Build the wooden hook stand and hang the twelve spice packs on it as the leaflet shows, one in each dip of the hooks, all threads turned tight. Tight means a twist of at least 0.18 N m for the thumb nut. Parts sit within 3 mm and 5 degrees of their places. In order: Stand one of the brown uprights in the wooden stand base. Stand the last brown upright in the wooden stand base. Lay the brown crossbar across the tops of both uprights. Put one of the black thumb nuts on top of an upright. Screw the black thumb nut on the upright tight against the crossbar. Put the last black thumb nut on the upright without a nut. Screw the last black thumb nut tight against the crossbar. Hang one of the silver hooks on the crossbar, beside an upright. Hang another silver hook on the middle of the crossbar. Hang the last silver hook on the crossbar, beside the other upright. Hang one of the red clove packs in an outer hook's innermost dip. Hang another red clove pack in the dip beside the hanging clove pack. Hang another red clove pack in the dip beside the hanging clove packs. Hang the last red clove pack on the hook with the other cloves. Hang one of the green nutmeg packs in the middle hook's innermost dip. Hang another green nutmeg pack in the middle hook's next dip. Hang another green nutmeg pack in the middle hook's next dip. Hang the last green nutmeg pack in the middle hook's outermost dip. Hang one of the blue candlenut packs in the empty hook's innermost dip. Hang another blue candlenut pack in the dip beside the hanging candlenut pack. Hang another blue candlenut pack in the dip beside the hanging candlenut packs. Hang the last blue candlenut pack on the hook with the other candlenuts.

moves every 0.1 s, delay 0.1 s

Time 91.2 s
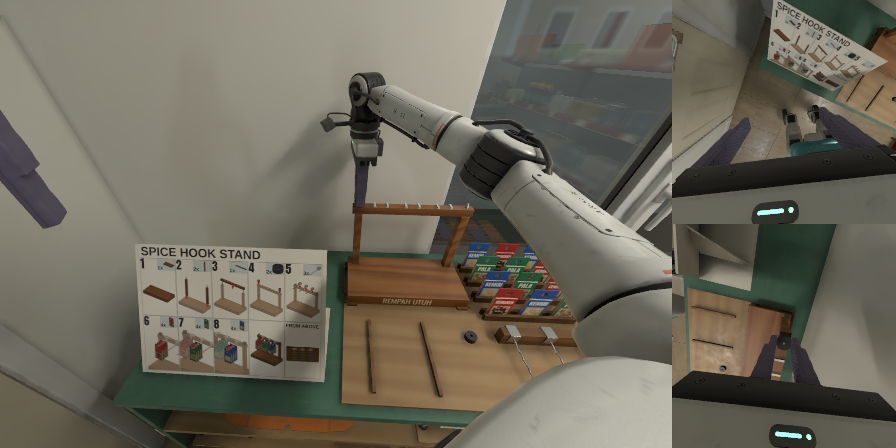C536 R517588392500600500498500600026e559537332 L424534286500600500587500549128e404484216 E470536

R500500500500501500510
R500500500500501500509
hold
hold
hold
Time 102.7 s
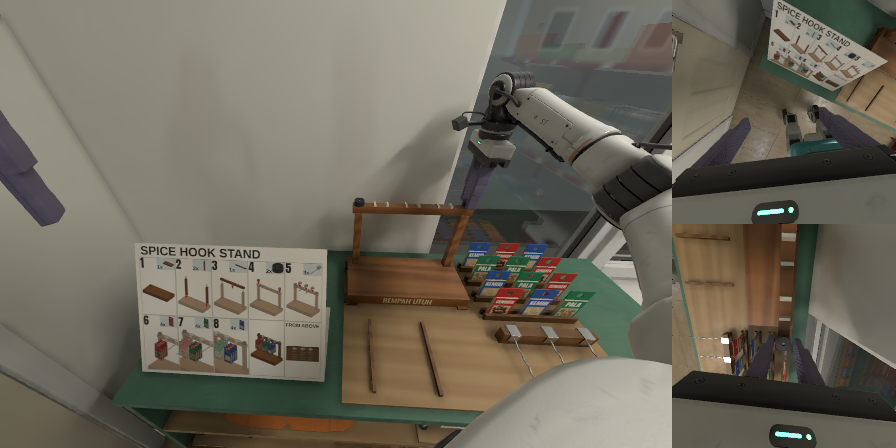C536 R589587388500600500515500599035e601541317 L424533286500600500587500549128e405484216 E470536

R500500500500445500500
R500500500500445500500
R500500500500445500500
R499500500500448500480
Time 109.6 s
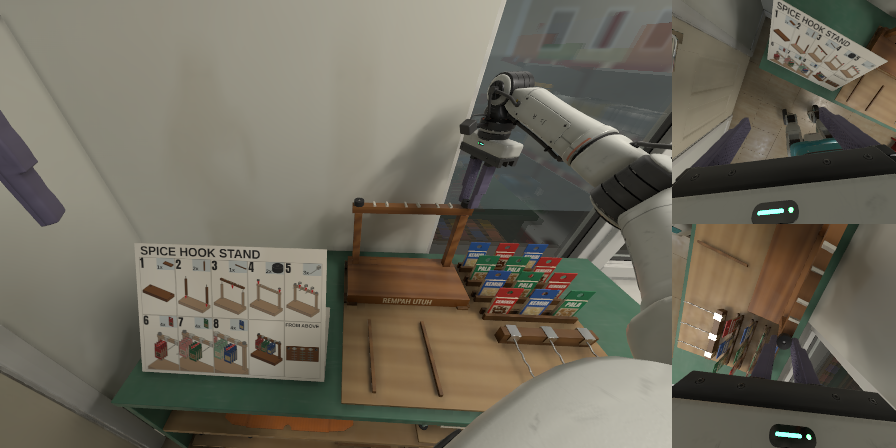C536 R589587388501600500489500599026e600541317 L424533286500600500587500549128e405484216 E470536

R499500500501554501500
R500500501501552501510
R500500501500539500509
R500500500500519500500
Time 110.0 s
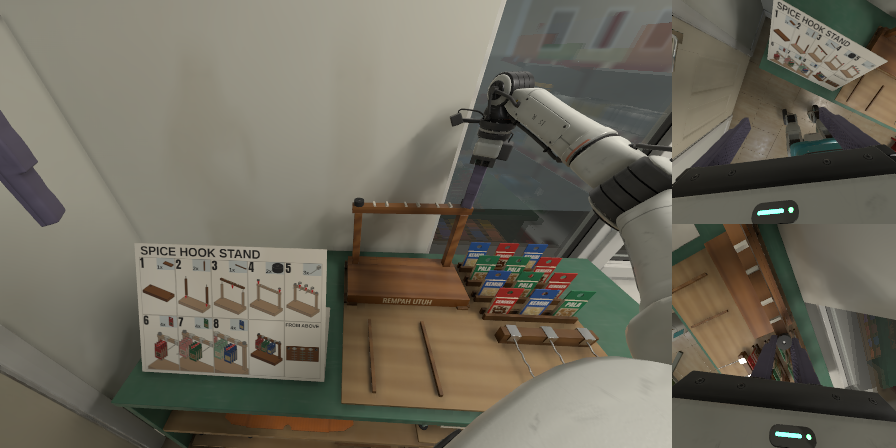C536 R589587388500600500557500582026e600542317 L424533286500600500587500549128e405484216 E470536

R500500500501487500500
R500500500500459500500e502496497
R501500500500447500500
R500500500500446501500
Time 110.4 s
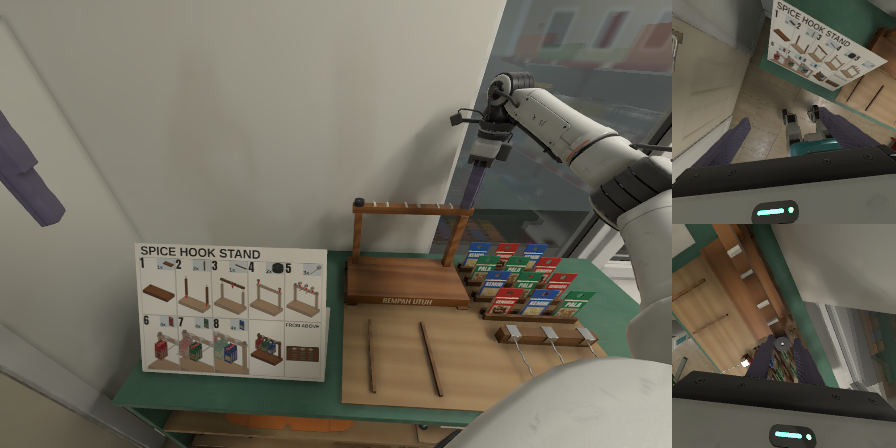C536 R589588388501600500554500584035e600542317 L424533286500600500587500549128e404484216 E470536

R500500500500446500500
R500500500500445500500
R500500500500445500500
R500500500500445500500
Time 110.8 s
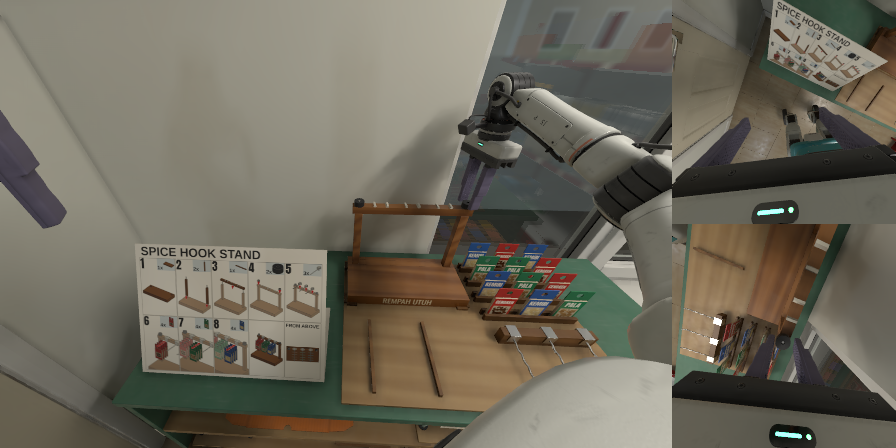C536 R589588388500600500474500597035e601541317 L424534286500600500587500549128e404484216 E470536

R500500500500445499500
R500500500500448499480
R500500500499462500500
R500500500499481500500
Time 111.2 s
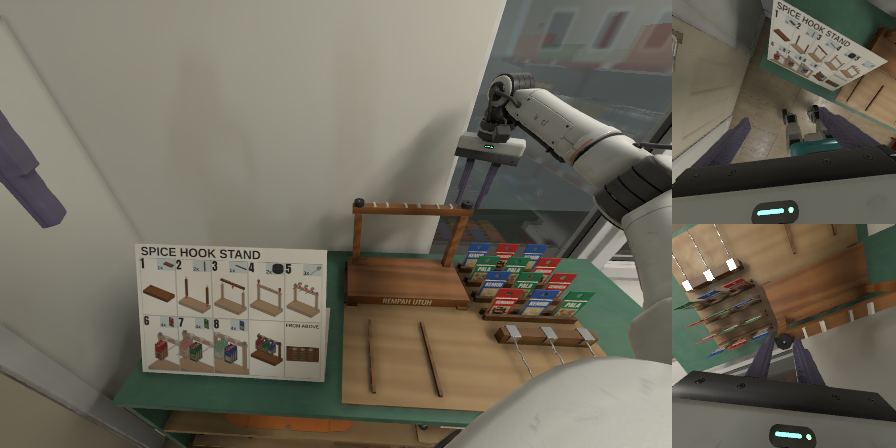C536 R589588388500600500416500555035e601541317 L424534286500600500587500549128e404484216 E470536

R500500500500513500500
R500500500500541500500
R500500500500553500500
R500500500500555500500
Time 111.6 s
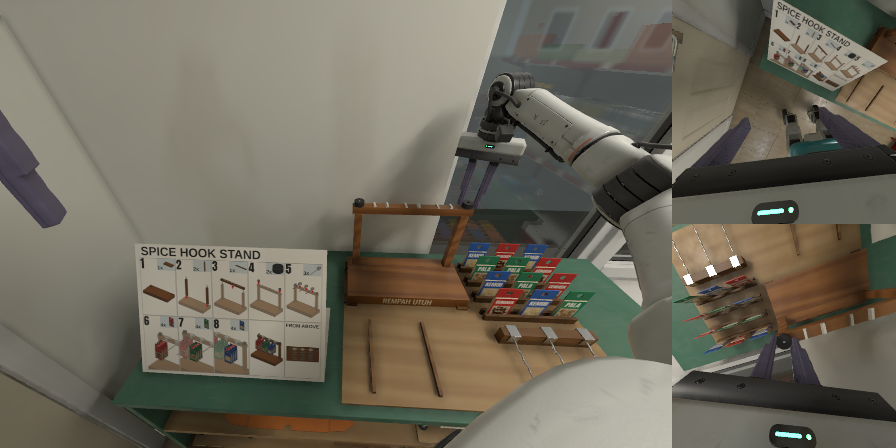C536 R589588388500600500419500558026e600541317 L424534286500600500587500549128e404484216 E470536

R500500500500555500500
R500500500500555500500
R499500500501554500500
R499500500501554500500
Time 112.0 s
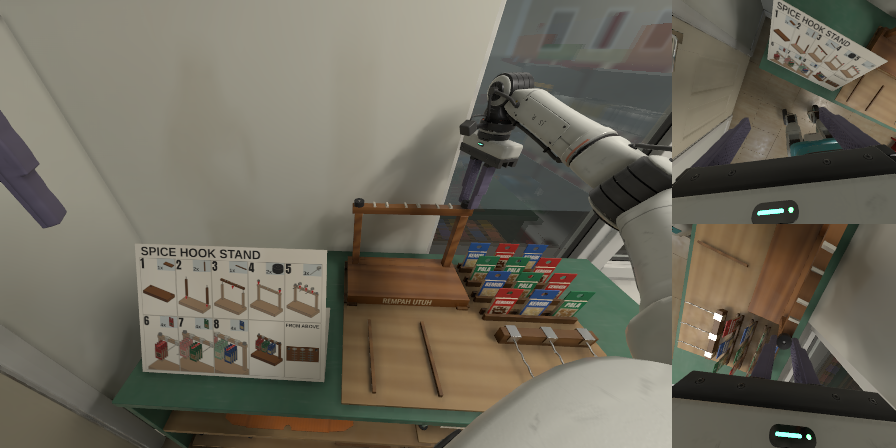C536 R589588388501600500478501598026e600542317 L424534286500600500587500549128e404484216 E470536

R499500500501555501500
R500500501501553501510e501497499
R500500501500538501509
R500500500500519500500
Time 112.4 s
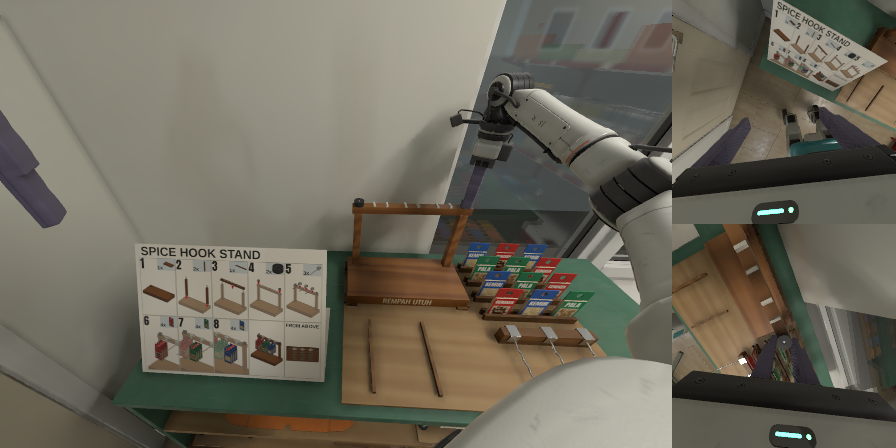C536 R589588388501600500557500582026e600542317 L424534286500600500587500549128e404484216 E470536

R500500500501487500500
R500500500500459500500
R500500500500447500500
R500500500500445500500
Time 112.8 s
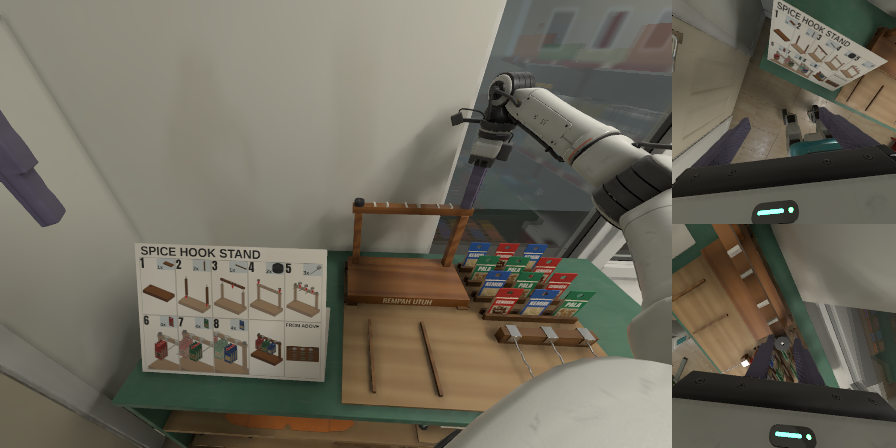C536 R589587388500600500554500584035e600541317 L424533286500600500587500549128e405484216 E470536

R501500500500446500500
R500500500500446500500
R500500500500445500500
R500500500500445500500
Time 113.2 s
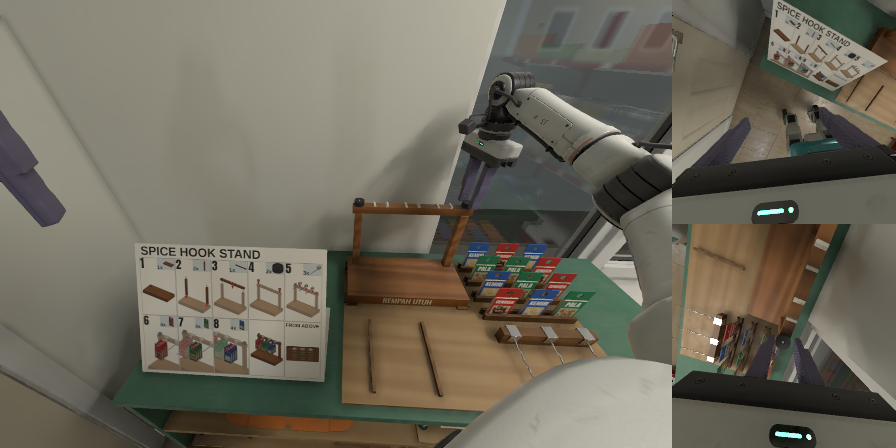C536 R589587388500600500474500597035e601541317 L424533286500600500587500549128e405484216 E470536

R500500500500445500500
R500500500500448500480
R500500500500462499500
R500500500500481499500
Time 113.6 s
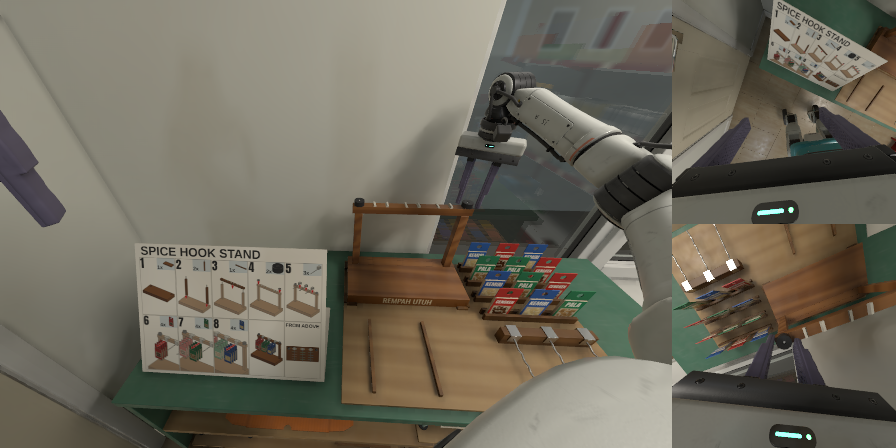C536 R589587388500600500412500547035e601541317 L424533286500600500587500549128e405484216 E470536

R500500500500513500500
R500500500500541500500
R499500500500553500500
R499500500500555501500
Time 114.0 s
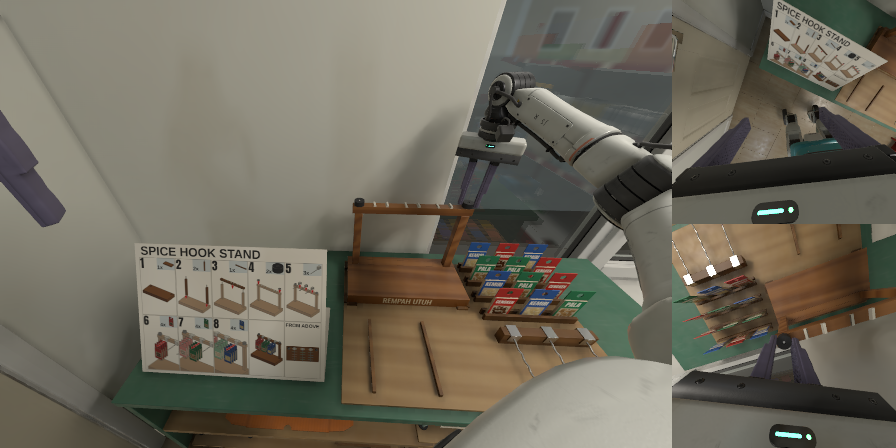C536 R589587388500600500413500550026e601541317 L424533286500600500587500549128e405484216 E470536

R500500500500555501500
R500500500500555501500
R499500500500554500500e500498499
R499500500501554500500
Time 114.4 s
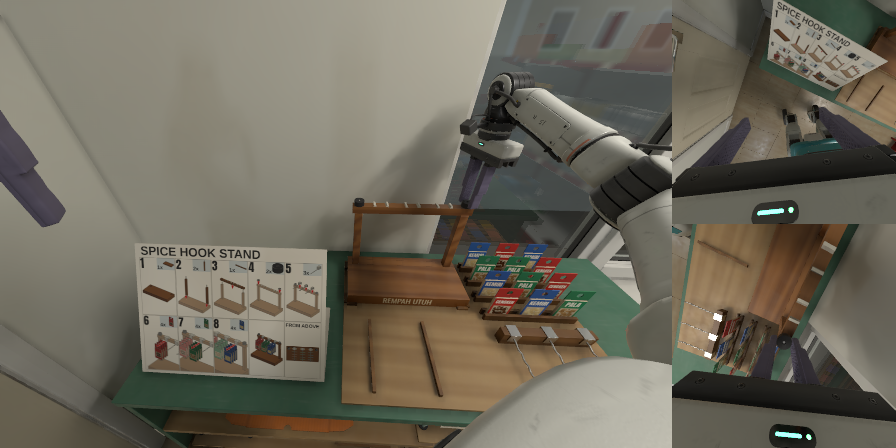C536 R589587388500600500489500599026e600542317 L424533286500600500587500549128e405484216 E470536

R500500500501555500500
R500500501500552500510
R500500501500538500509
R500500500501523500500
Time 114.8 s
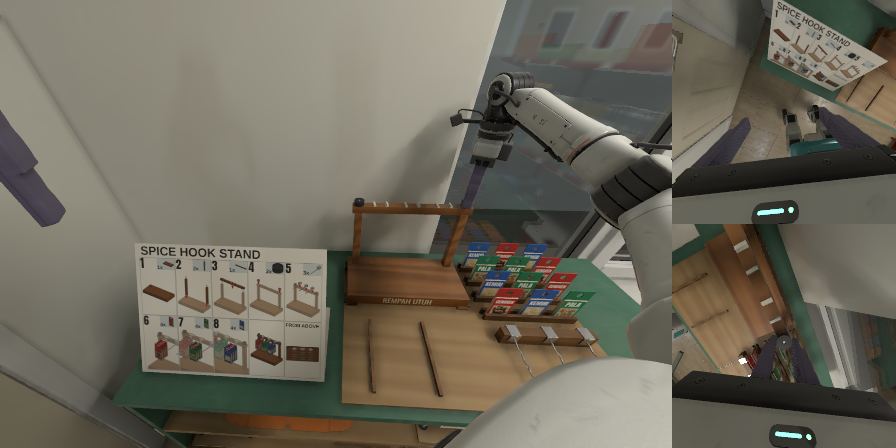C536 R589587388500600500557500582026e600542318 L424533286500600500587500549128e405484216 E470536

R500500500501511500500
hold
hold
hold
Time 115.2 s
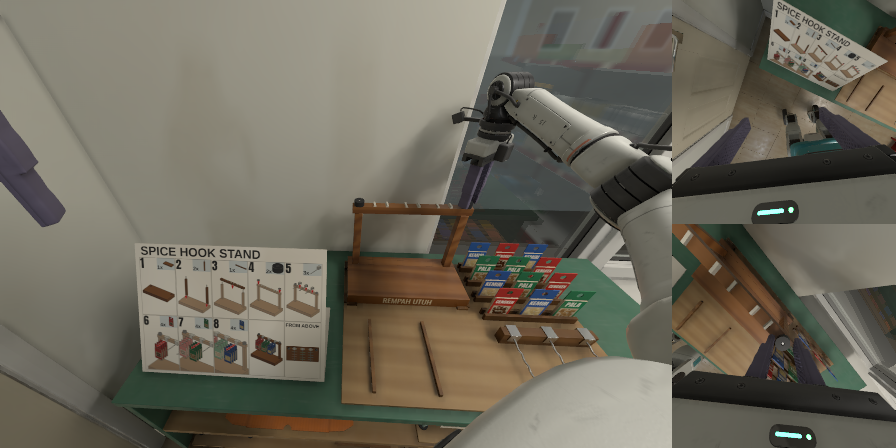C536 R589587388500600500579500561035e600542317 L424533286500600500587500549128e405484216 E470536

hold
R500500500500477500500
R500500500500454500500
R500500500500446500500
R500500500500445500500
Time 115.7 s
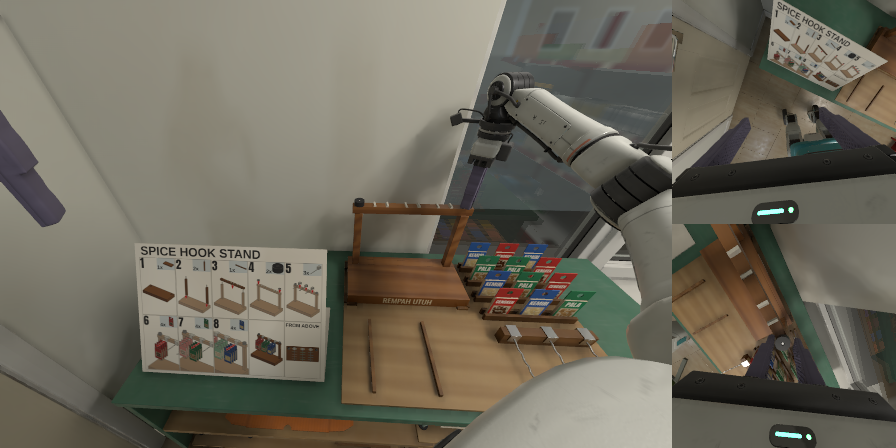C536 R589588388500600500554500584035e600542317 L424533286500600500587500549128e405484216 E470536

R500500500499445500500
R500499500499445500500
R500500500500445500500
R500500500500445500500
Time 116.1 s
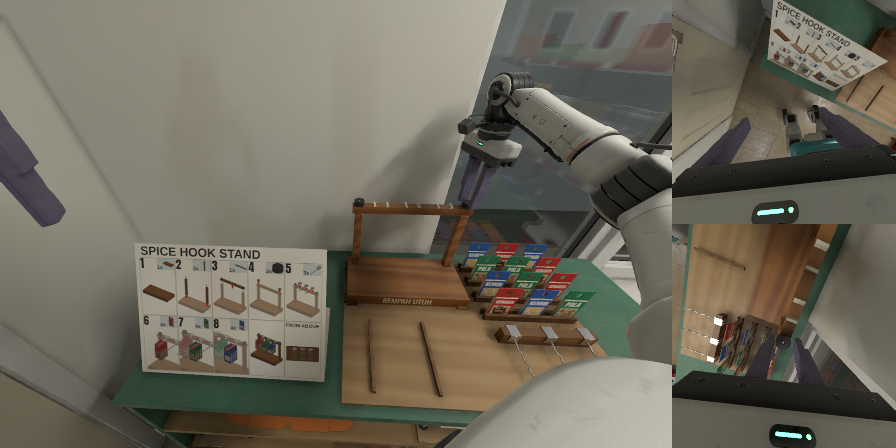C536 R589587388500600500484500599035e600541317 L424533286500600500587500549128e405484216 E470536

R501500500500446500500
R500500500500448500480
R500500500500462500500
R500500500500481499500
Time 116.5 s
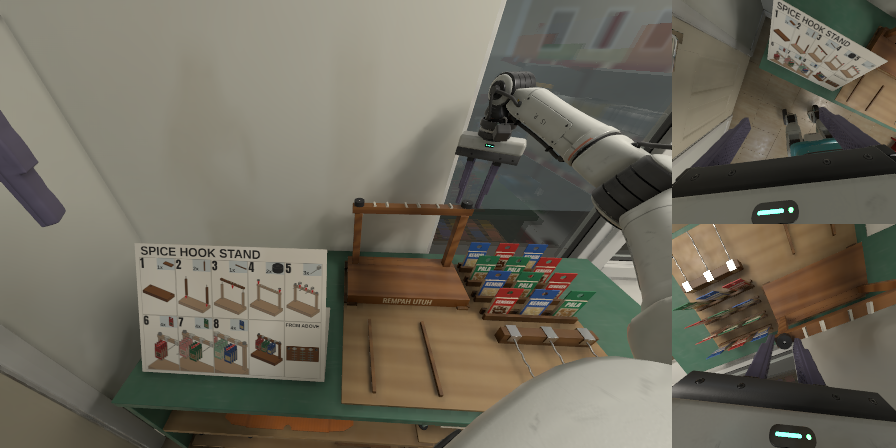C536 R589587388500600500412500547035e601541317 L424533286500600500587500549128e405484216 E470536

R500500500500513499500
R500501500500541500500
R501501500500553500500e501497498
R500500500500555500500
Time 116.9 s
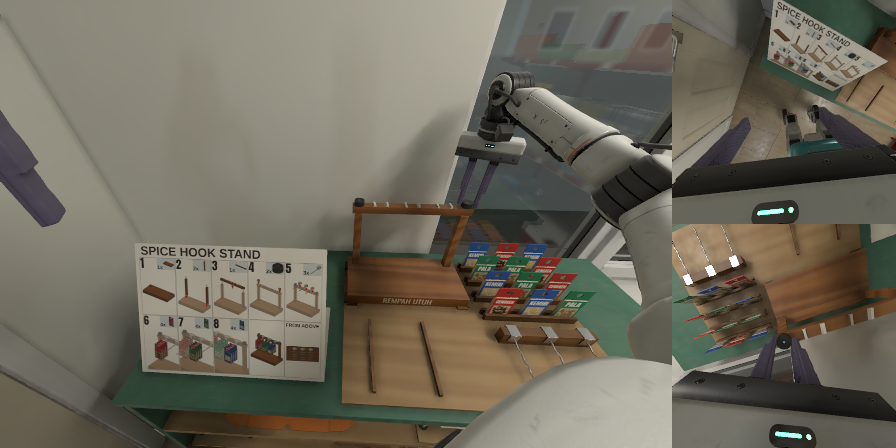C536 R589587388500600500419500558027e601542317 L424533286500600500587500549128e405484216 E470536

R500500500500555500500
R500500500500554500500
R500500500500554500500
R499500500500555501500
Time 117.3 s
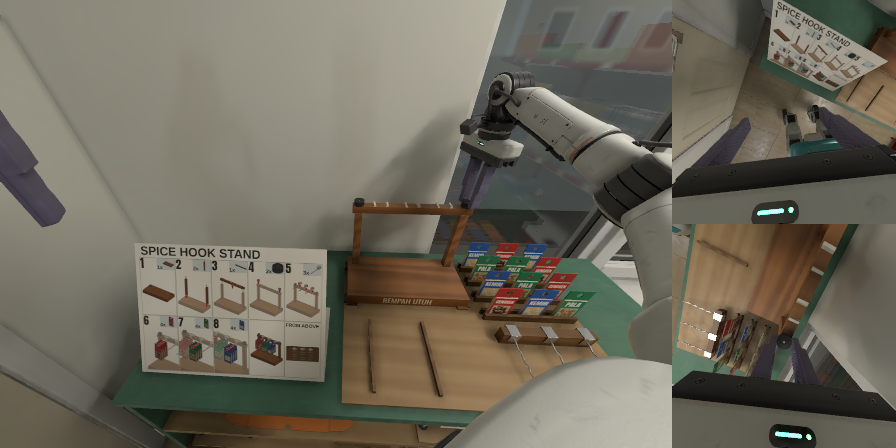C536 R589587388501600500488500599027e601541317 L424533286500600500587500549128e405484216 E470536

R499500500500555501500
R500500500500552500510
R500500500500538500508
R500500500500519501500
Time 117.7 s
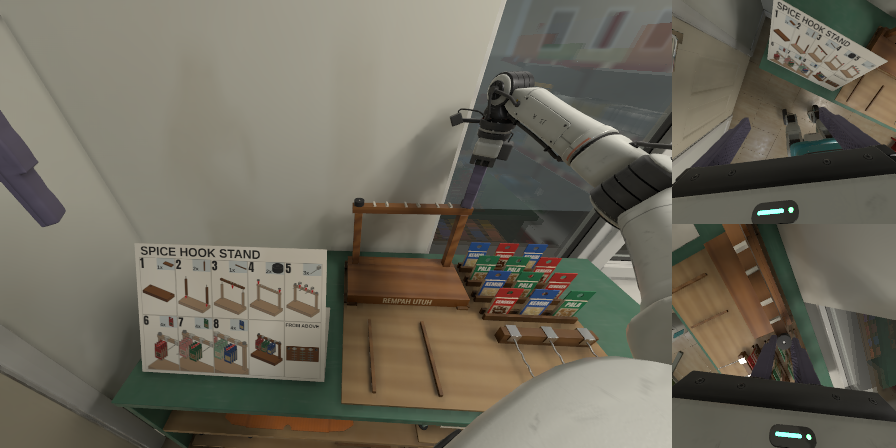C536 R589587388501600500564500576027e600541317 L424533286500600500587500549128e405484216 E470536

R500500500500488501500
R500500500500459500500
R500500500500447500500
R500500500500445500500
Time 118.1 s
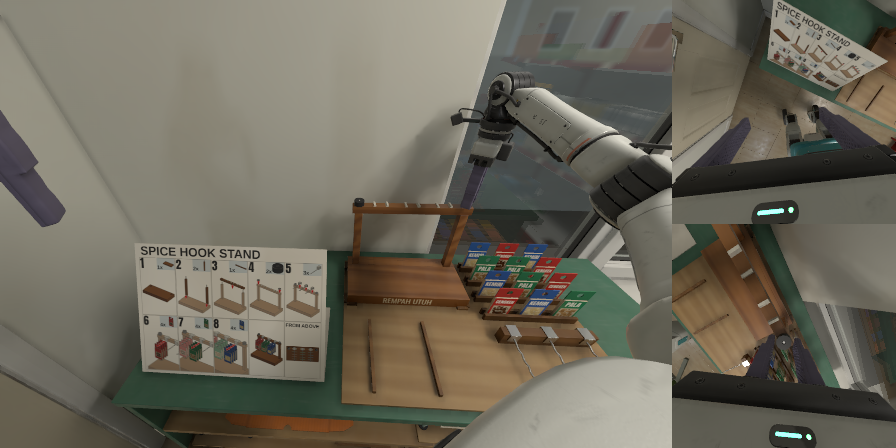C536 R589587388500600500554500584035e600542317 L424533286500600500587500549128e405484216 E470536

R500500500500445500500
R500500500500445500500
R500500500500446500500
R500500500500446500500
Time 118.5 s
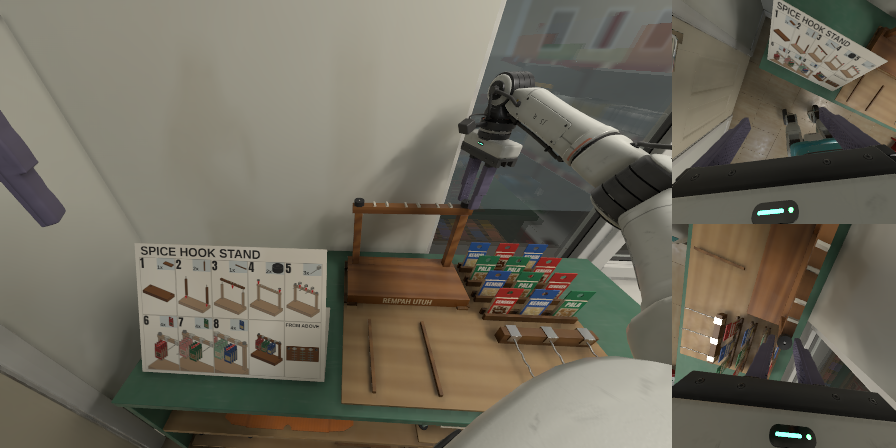C536 R589587388500600500474500596035e600541317 L424533286500600500587500549128e405484216 E470536

R500500500500445500500
R500500500500448500480
R500500500500462500500
R500500500500481499500
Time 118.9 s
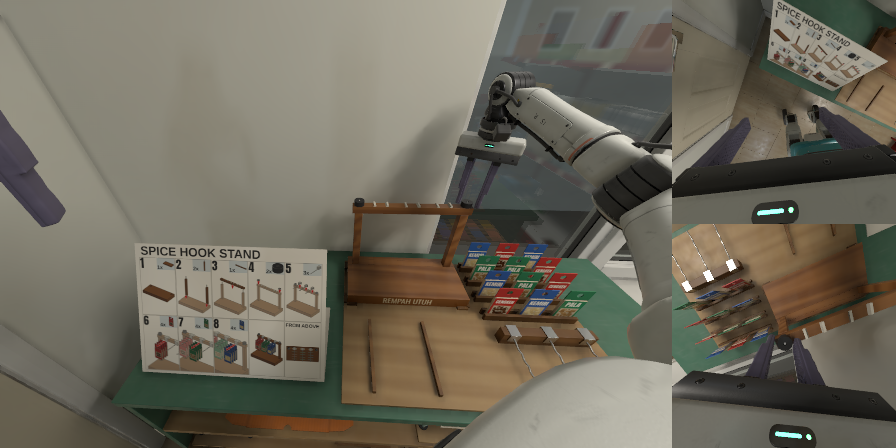C536 R589587388500600500412500547035e601541317 L424533286500600500587500549128e405484216 E470536

R500500500500513499500
R501500500500541500500
R501500500500553500500
R500500500500555500500e500496500
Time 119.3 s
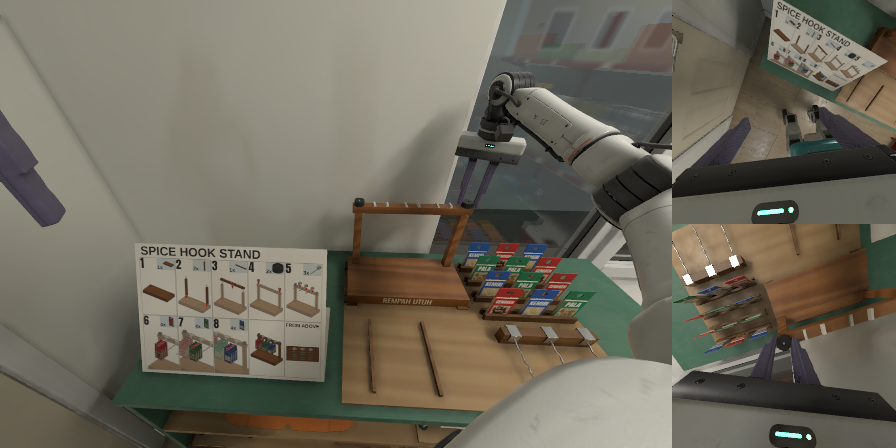C536 R589587388500600500419500558027e601541317 L424533286500600500587500549128e405484216 E470536

R500500500500554500500
R500500500500554501500
R500500500500555501500
R500500500500555500500
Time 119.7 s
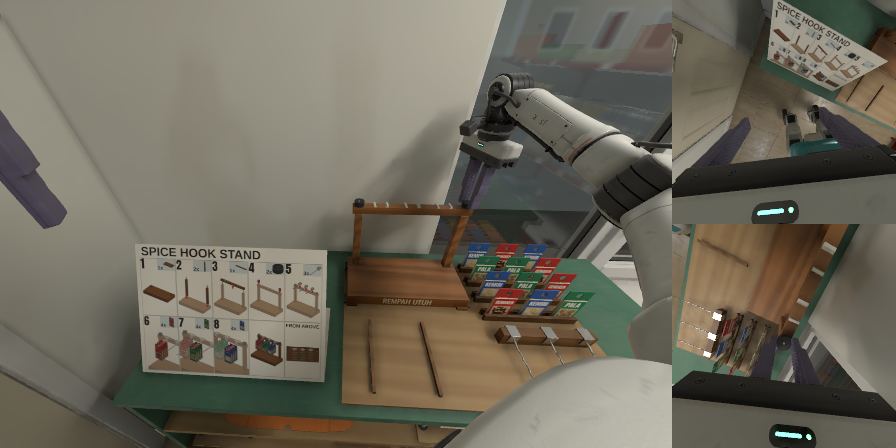C536 R589588388500600500488500599027e601541317 L424534286500600500587500549128e404484216 E470536

R500500500500555500500
R500500500500552500510
R500500500500538500508
R500500500501519500500
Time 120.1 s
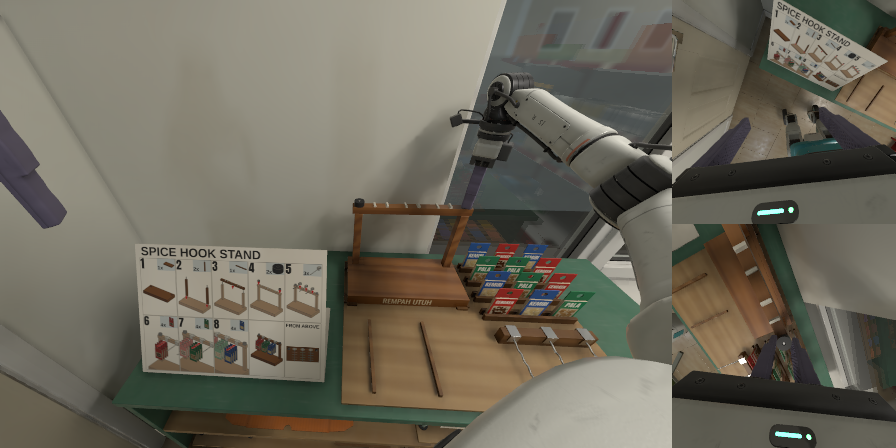C536 R589588388500600500557500582027e600542317 L424534286500600500587500549128e404484216 E470536

R500500500500488501500
R500500500500459501500
R499500500500447500500
R500500499500445500500
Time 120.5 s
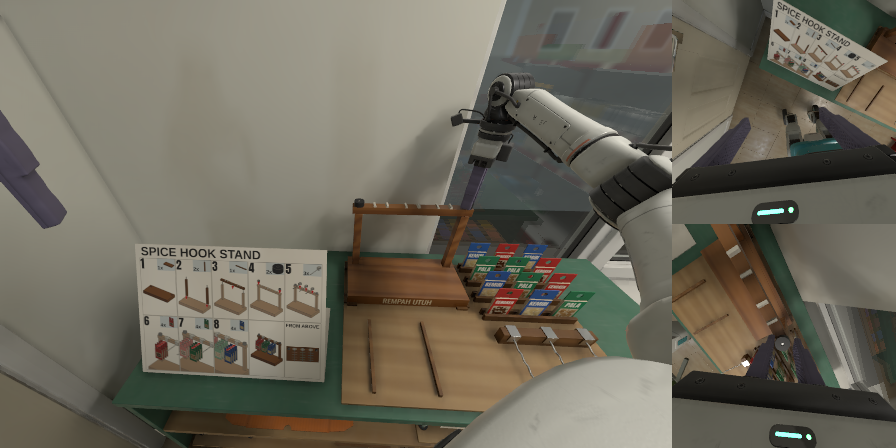C536 R589588388500600500563500578035e600542317 L424534286500600500587500549128e404484216 E470536

R500500500500445500500
R500500500500445500500
R500500500500445500500
R500500500500446500500
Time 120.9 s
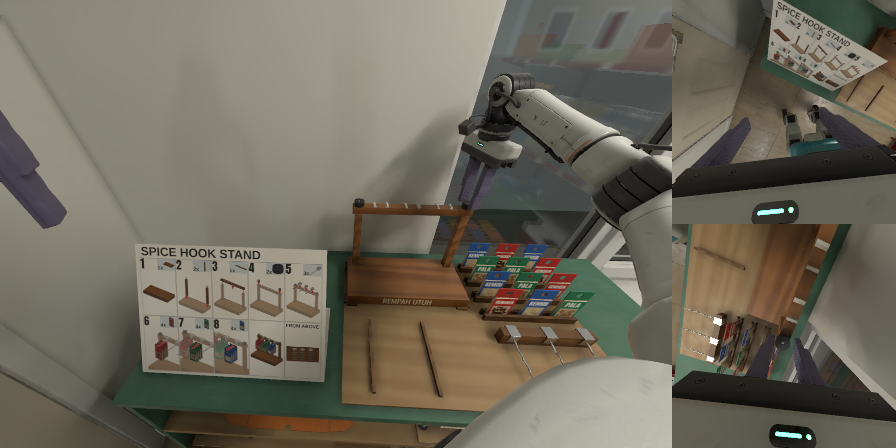C536 R589588388500600500474500596035e601542317 L424534286500600500587500549128e404484216 E470536

R500500500500446500500
R500500500500448499480
R500500500500462499500
R500500500500481500500
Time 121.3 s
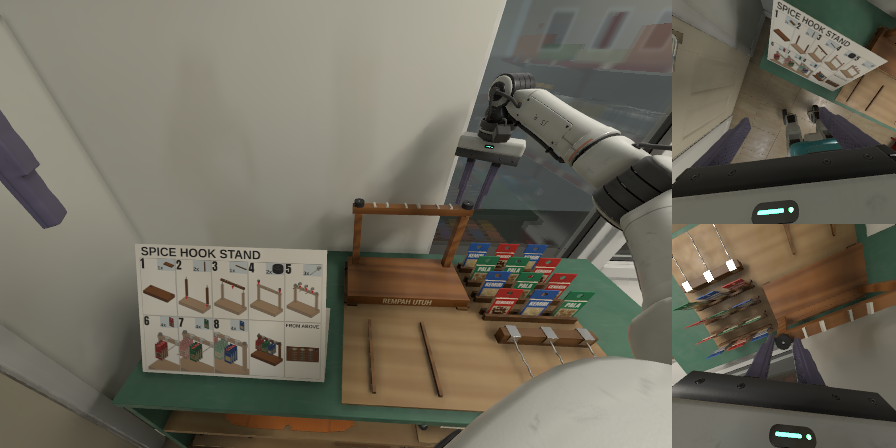C536 R589588388500600500412500547035e601542317 L424534286500600500587500549128e404484216 E470536

R500500500500513500500
R500500500500541500500
R500500500500552500500
R500500500500554500500
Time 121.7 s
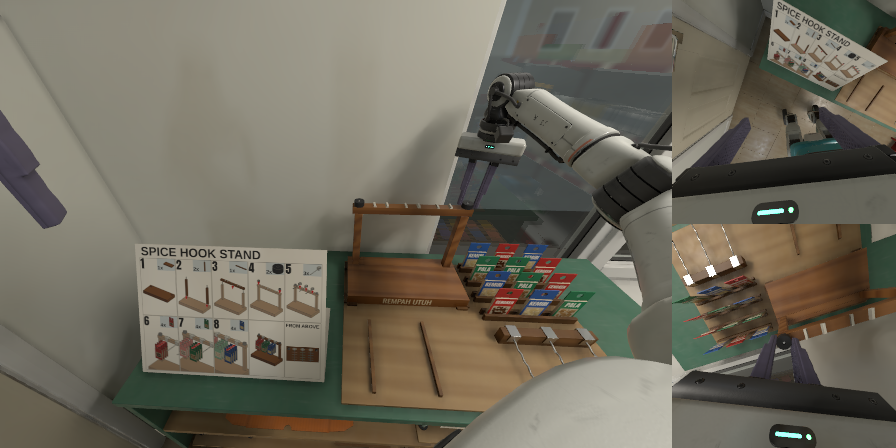C536 R589588388500600500419500558027e601542317 L424534286500600500587500549128e404484216 E470536

R499500500500555501500
R499500500500555501500e500498499
R500500500500555500500
R500500500501555500500
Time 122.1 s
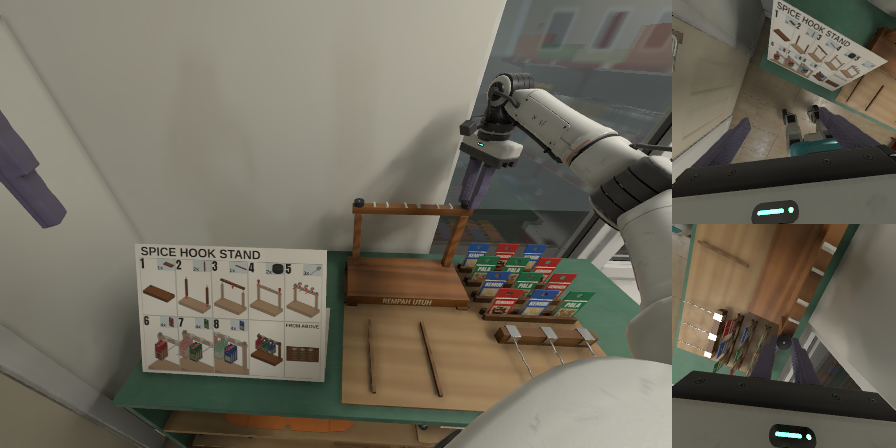C536 R589588388500600500488501599027e600541317 L424533286500600500587500549128e404484216 E470536

R500500500501555500500
R500500501501552501510
R500500501501538501508
R500500500500523500500
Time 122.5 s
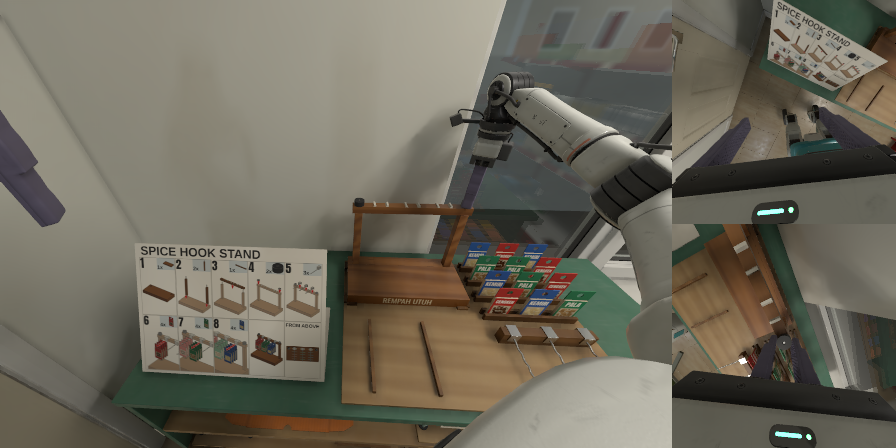C536 R589587388500600500565500576027e600542317 L424533286500600500587500549128e405484216 E470536

R500500500500511500500
hold
hold
hold
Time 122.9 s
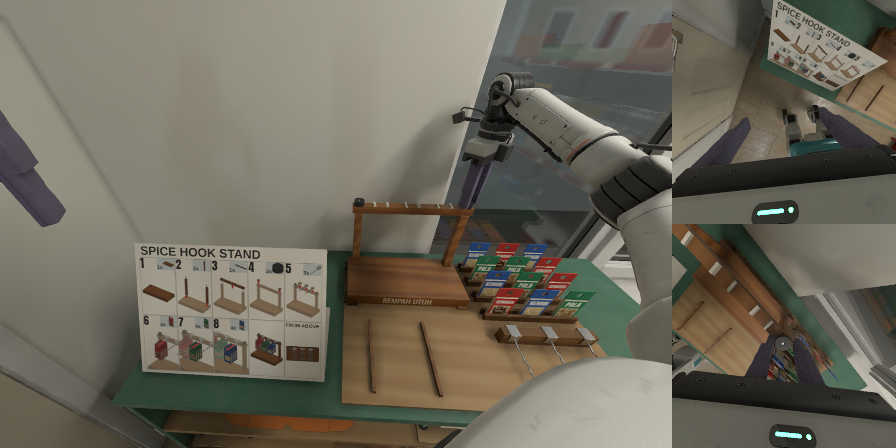C536 R589587388500600500580500561035e600542317 L424533286500600500587500549128e405484216 E470536

hold
hold
R500500500500477500500
R500500500500453500500
R500500500500446500500
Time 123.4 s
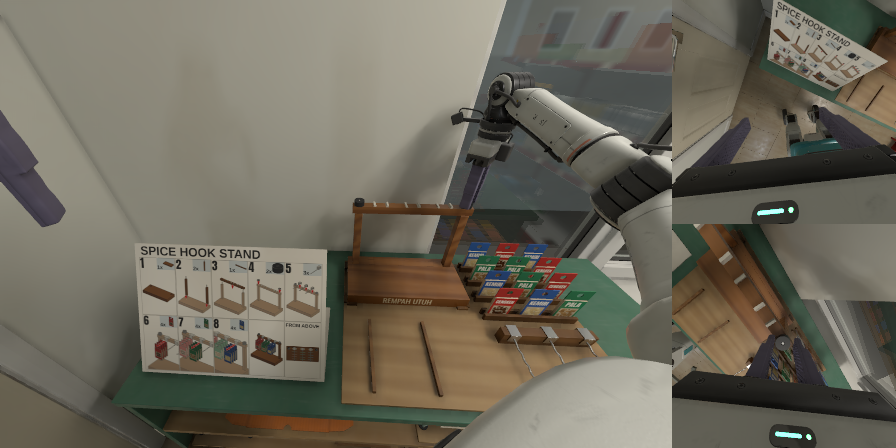C536 R589587388500600500562500578035e600542317 L424533286500600500587500549128e405484216 E470536

R500500500500446500500
R500500500500445500500
R500499500500445500500
R500499500500445500500
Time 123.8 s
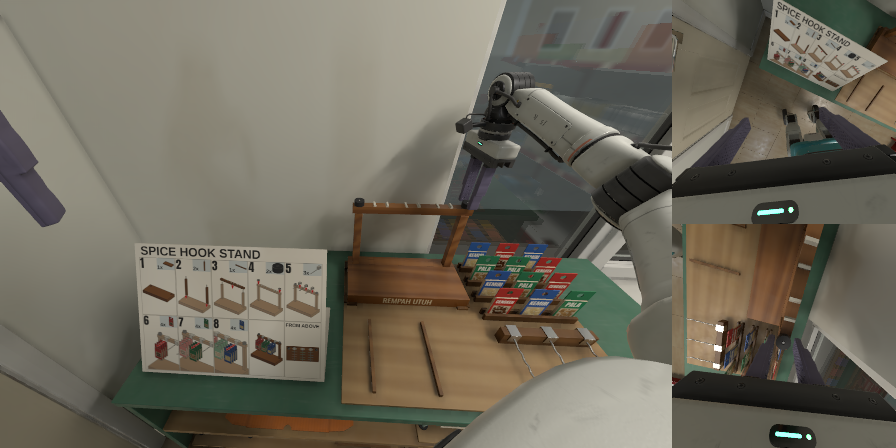C536 R589587388500600500484500599035e601542317 L424533286500600500587500549128e405484216 E470536

R500500500500445500500
R501501500500446499500
R501500500500448499480
R500500500500461500500
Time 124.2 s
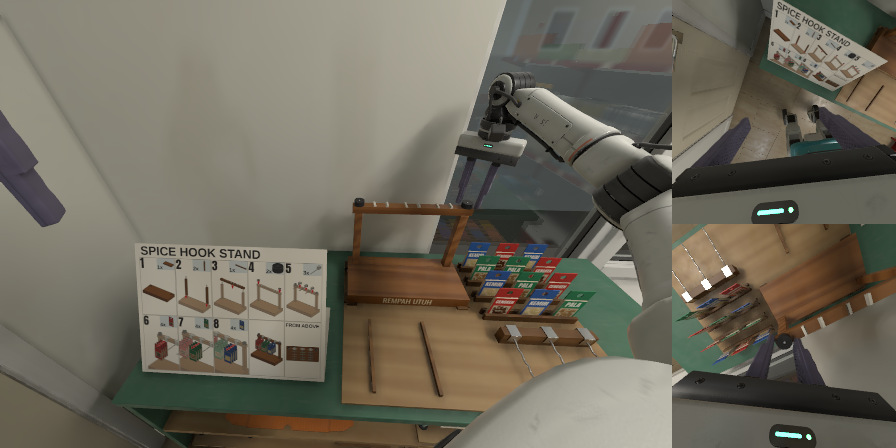C536 R589587388500600500422500563035e601541317 L424533286500600500587500549128e405484216 E470536

R499500500499481500500
R500500500500513500500
R500500500500541500500e501498498
R500500500500553500500
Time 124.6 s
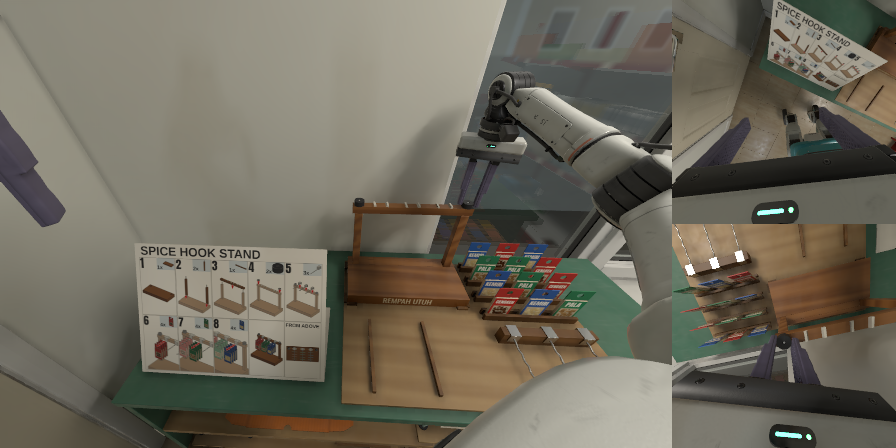C536 R589587388500600500409500541027e601541317 L424533286500600500587500549128e405484216 E470536

R500500500500555500500
R500500500500555500500
R500500500500555500500
R499500500500555501500
